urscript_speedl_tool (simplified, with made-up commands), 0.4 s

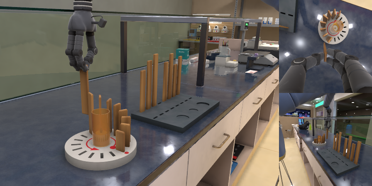R -189 156 867, -2 100 -5, -44 -5 -90, 2, tips 0 -13 176, 15 12 178, -15 11 178. Base. Camera 423, 0 28 96, 100 -2 0

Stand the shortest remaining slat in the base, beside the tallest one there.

speedl(in_tool([0.051, 0.106, 0.071, 0.01, -0.01, 0.35]), a=5)
rq_move(255)
set_thumb([0.000, 0.000, 0.000])
set_index([0.000, 0.000, 0.000])
set_middle([0.000, 0.000, 0.000])
set_base([0.000, 0.000, 0.000])
